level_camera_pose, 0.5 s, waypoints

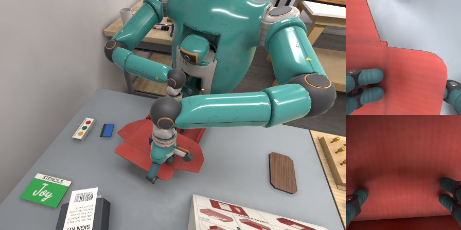R 8 587 424, -5 99 -14, 88 -2 -48, 92, tips 0 -55 146, 12 54 147, -12 54 147. L -24 495 185, -7 99 -15, -47 -17 -87, 45, tips 0 32 130, 12 -30 130, -12 -30 130. Base. Camera 607, 2 78 63, 100 -2 0
R502647356495599486588498452092t500500500i500500500m500500500 L494624296493599485453483413045t500500500i500500500m500500500 B500500500

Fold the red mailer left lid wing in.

R502650356494599487587499451090t500505501i500504500 L495622297478587456459451423027t500496499i500504499m500504499 B499500500
